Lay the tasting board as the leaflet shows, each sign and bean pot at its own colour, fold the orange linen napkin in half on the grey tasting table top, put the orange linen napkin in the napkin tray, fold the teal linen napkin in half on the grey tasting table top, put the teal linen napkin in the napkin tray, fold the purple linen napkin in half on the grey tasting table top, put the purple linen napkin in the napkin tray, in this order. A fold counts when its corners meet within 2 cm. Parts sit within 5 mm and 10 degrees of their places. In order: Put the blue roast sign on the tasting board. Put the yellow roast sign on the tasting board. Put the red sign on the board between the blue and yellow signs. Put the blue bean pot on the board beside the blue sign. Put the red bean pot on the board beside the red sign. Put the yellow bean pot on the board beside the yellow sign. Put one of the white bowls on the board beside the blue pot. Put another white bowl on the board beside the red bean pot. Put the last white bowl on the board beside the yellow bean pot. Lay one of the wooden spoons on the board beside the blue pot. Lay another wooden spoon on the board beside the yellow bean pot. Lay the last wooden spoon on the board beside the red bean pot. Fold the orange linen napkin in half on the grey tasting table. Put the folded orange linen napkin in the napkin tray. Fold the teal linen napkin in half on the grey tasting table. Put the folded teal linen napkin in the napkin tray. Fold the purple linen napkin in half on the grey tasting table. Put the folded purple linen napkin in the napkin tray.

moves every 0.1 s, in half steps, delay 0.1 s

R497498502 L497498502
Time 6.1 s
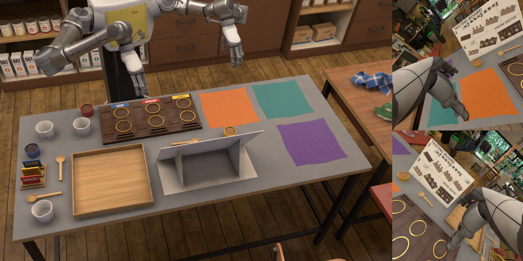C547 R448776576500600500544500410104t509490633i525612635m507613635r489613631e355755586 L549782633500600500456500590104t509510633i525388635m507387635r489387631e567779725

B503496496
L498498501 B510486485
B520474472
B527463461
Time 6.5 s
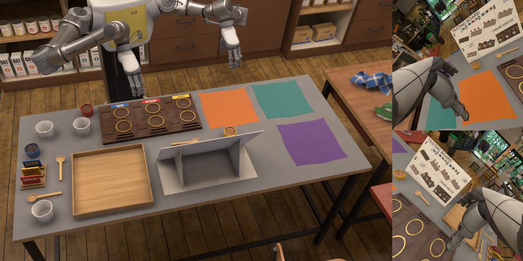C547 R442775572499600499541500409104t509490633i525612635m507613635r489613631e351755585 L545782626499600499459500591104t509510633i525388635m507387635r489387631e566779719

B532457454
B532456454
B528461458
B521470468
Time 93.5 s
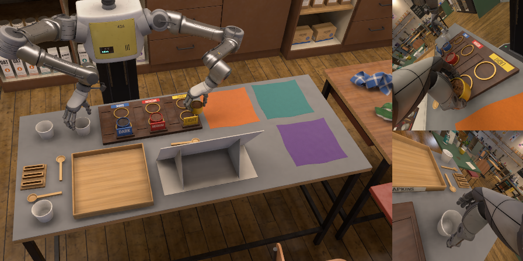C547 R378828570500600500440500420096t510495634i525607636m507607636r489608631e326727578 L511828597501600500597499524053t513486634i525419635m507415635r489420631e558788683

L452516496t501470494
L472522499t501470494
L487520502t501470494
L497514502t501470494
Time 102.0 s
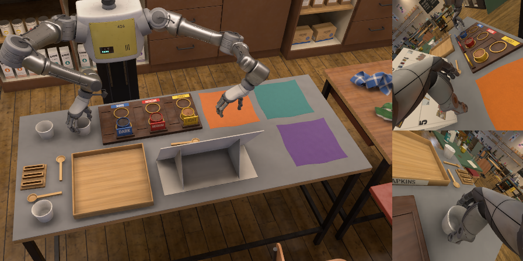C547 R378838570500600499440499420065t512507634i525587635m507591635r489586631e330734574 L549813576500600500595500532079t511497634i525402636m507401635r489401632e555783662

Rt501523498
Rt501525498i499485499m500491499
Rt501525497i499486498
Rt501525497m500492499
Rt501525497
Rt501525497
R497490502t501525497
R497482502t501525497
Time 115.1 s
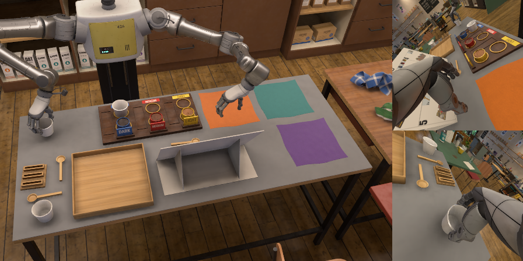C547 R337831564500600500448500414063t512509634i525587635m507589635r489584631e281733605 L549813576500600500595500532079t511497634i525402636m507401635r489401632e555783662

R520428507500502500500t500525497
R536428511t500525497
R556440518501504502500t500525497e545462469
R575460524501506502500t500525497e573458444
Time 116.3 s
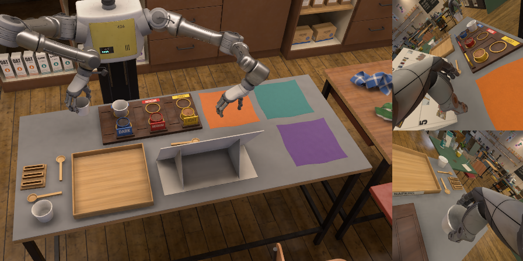C547 R383812579499600499438499421063t512509634i525587635m507589635r489584631e326717583 L549813576500600500595500532079t511497634i525402636m507401635r489401632e555783662

R595498531502506499500t500525497e616504481
R595498531502506499500t500525497e609506489
R593498531500506497500t500525497e605510497
R591498532500506497500t500525497e600512501
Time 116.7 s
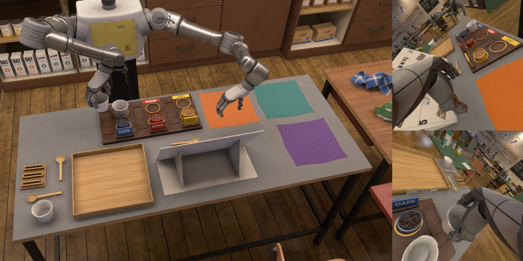C547 R404812586499600500434499425063t512509634i525587635m507589635r489584631e352717579 L549813576500600500595500532079t511497634i525402636m507401635r489401632e555783662

R590498530500506497500t500525497e595510507
R590500530500504497500t500525497
R587500530499504498500t500525497
R584500530500504500500t499525497
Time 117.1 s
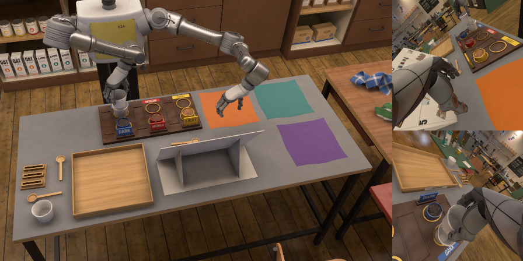C547 R423813593499600500431499428063t512509634i525587635m507589635r489584631e374719581 L549813576500600500595500532079t511497634i525402636m507401635r489401632e555783662

R584500530502504499500t499525497
R584502530500502497500t499525497
R583500528500502497500t499525497
R583500528499502498500t499525497
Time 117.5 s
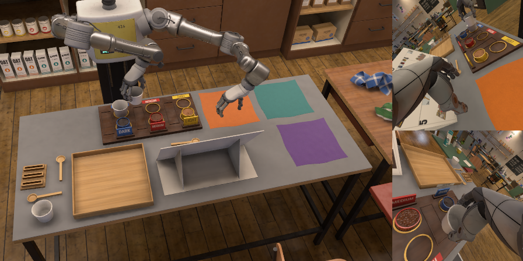C547 R442813599499600500429499430063t512509634i525587635m507589635r489584631e391723586 L549813576500600500595500532079t511497634i525402636m507401635r489401632e555783662

R576510526499502498500t499525497
R564522522500502497500t499525497
R544532515t499525497r501497500
R520540507t499525497
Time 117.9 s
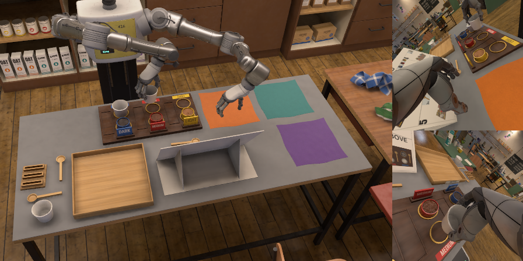C547 R456816604498600500428499431063t512509634i525587635m507589635r489584631e406728593 L549813576500600500595500532079t511497634i525402636m507401635r489401632e555783662

R504542502t499525497
R497540500499500498500t499525497
R496532501t499525497
R497524502t499525497
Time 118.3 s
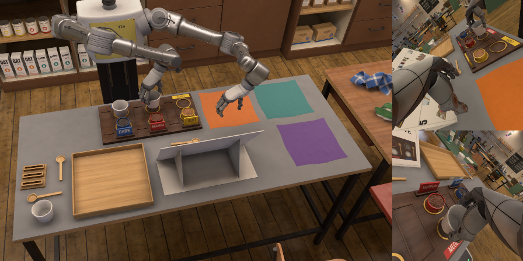C547 R459826605499600500427499431063t512509634i525587635m507589635r489584631e410734593 L549813576500600500595500532079t511497634i525402636m507401635r489401632e555783662

R498514501t499525497
Rt499525497
Rt499525497
R497498502t499524497
R497498502t499524497
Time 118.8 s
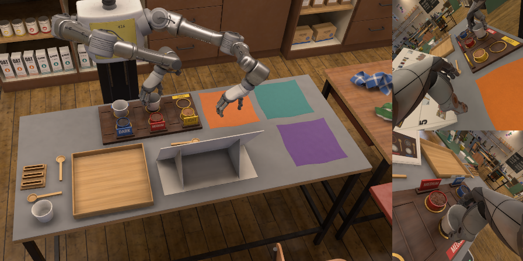C547 R459829605499600500427499431063t512509634i525587635m507589635r489584631e411737593 L549813576500600500595500532079t511497634i525402636m507401635r489401632e555783662

R497500502t499525497
R495504504t499525497
R494506505t499525497
R494508505t499525497
R495508504t499525497
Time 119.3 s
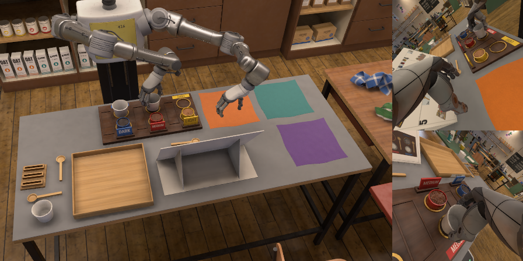C547 R459830605499600500427500431063t512509634i525587635m507589635r489584631e412737593 L549813576500600500595500532079t511497634i525402636m507401635r489401632e555783662

R495510504t499525497
R497510502t499525497
R498510501t499525497
R498506501t499525497
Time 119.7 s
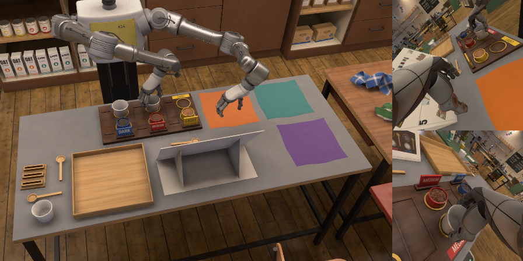C547 R458832606499600500427500431063t512509634i525587635m507589635r489584631e412739593 L549813576500600500595500532079t511497634i525402636m507401635r489401632e555783662

Rt499525497
Rt499525497
Rt499525497
Rt499525497
Rt499512499i499493499m500496499r500498500
Rt500499500i500499500m500499500r500499500
Ri500501500m500501500r500501500
hold
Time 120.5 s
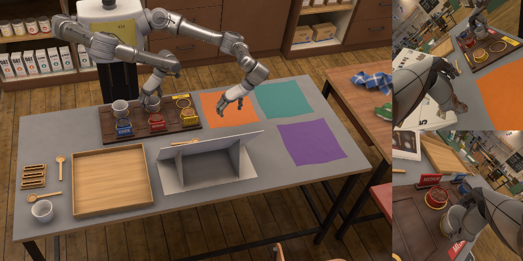C547 R458833606499600500427500431066t511506634i525587635m507589635r489584632e412740593 L549813576500600500595500532079t511497634i525402636m507401635r489401632e555783662

Rt500501500i500501500m500502500r500502500
Rt500500501i500502500r500502500
Rt499496500i500506500m500505500r500505500
Rt499493500i500511500m500508500r500512500
Rt499492499i499512500m500510500r500516500
Rt499492500i499511500m500510500r500515500
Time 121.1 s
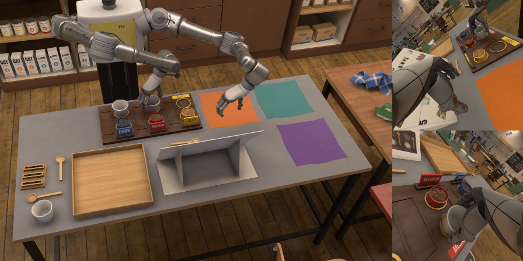C547 R458833606499600500427500431081t510501634i526598635m507598635r489595632e412740593 L549813576500600500595500532079t511497634i525402636m507401635r489401632e555783662

Rt499496500
Rt500499500
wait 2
R497490502t500498500i500502500m499503500r500503500
R497480502
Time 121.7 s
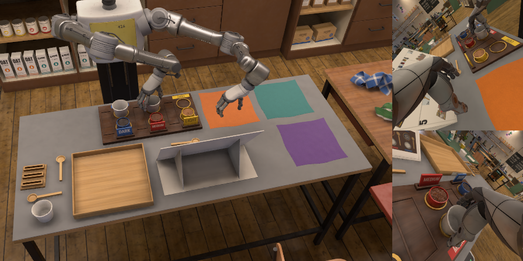C547 R458833606499600500427500431094t510496634i525606635m507606635r489606632e412740593 L549813576500600500595500532079t511497634i525402636m507401635r489401632e555783662

R498468501m500502500
R498458501e495472506
R498452501
R496448501
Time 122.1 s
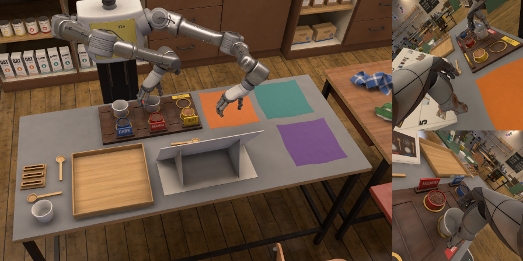C547 R458827606499600500428500431098t509494634i525608635m507608635r489609632e411735593 L549813576500600500595500532079t511497634i525402636m507401635r489401632e555783662

R490444493500498500500
R479442481500494500500
R460454463500490500500
R445466446500486500500
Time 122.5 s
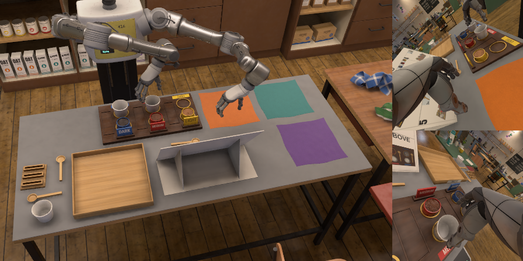C547 R457816604500600500429500430098t509494634i525608635m507608635r489609632e406727593 L549813576500600500595500532079t511497634i525402636m507401635r489401632e555783662

R436478433500482500500
R432484428500480500500
R429488428500480500500
R428488429498480501500
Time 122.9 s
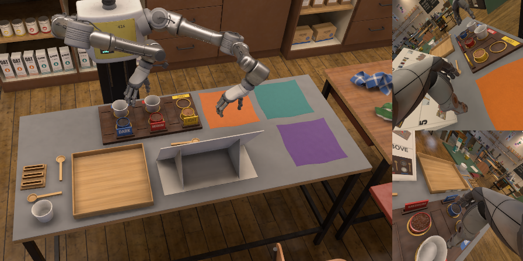C547 R444811590500600500438500421098t509494634i525608635m507608635r489609632e389722585 L549813576500600500595500532079t511497634i525402636m507401635r489401632e555783662

R428486429498480501500
R428486426498480501500
R429488428500480500500
R429488428500480500500e402492493
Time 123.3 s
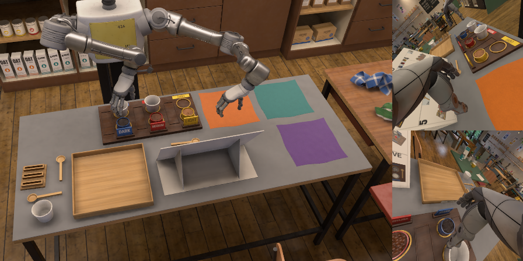C547 R430809574500600500451500413098t509494634i525608635m507608635r489609632e368719580 L549813576500600500595500532079t511497634i525402636m507401635r489401632e555783662

R428486426500480500500
R429484428498482501500
R429486428497482500500
R429488428499480498500
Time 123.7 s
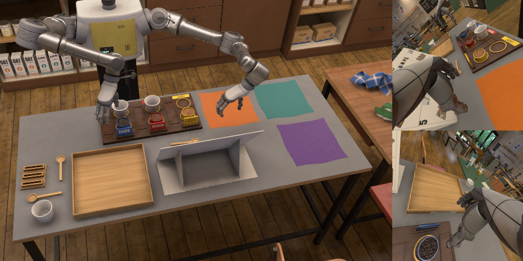C547 R415806558500600501465500406098t509494634i525608635m507608635r489609632e347718579 L549813576500600500595500532079t511497634i525402636m507401635r489401632e555783662

R426488428500480500500
R426488428500480500500
R429488428499480498500
R429488428499480498500e427516519
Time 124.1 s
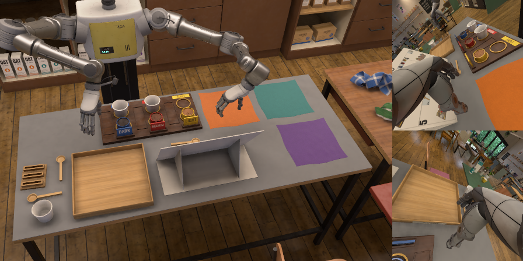C547 R401804542500600501479501402098t509494634i525608635m507608635r489609632e326720581 L549813576500600500595500532079t511497634i525402636m507401635r489401632e555783662

R429486428497480500500e437516519
R429486428497480500500e443520517
R436488433499482498500
R442490441499484498500
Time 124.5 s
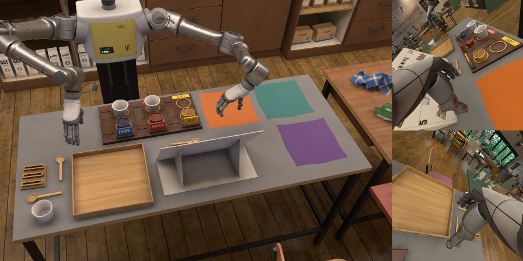C547 R387801526500600500494500400098t509494634i525608635m507608635r489609632e311724585 L549813576500600500595500532079t511497634i525402636m507401635r489401632e555783662

R451492451499488498500
R463492463499490498500
R471494474
R481496484499496498500
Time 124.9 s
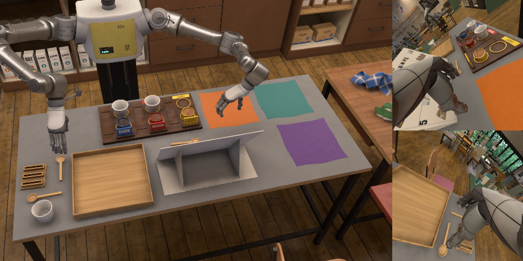C547 R377800516500600501503501400098t509494634i525608635m507608635r489609632e304728587 L549813576500600500595500532079t511497634i525402636m507401635r489401632e555783662

R491498494
R497498500
hold
hold
hold
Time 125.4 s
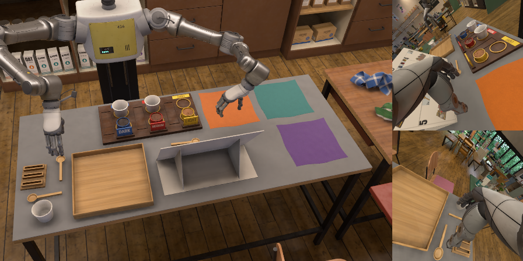C547 R374799512501600500506500400098t509494634i525608635m507608635r489609632e302729588 L549813576500600500595500532079t511497634i525402636m507401635r489401632e555783662

hold
R501500502500500497500
R513500500501502492500
R530502500504504482500
R549502499506506468500
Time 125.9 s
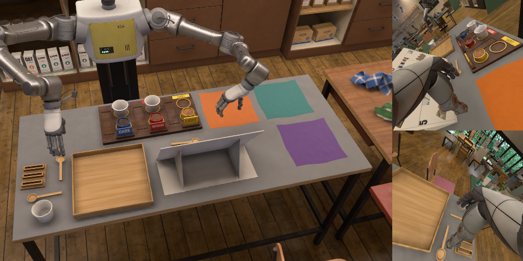C547 R377800512505600501505501400098t509494634i525608635m507608635r489609632e303729587 L549813576500600500595500532079t511497634i525402636m507401635r489401632e555783662

R563502498508510457500
R574496495512516446500
R583488488517520435500
R588476482518526424500
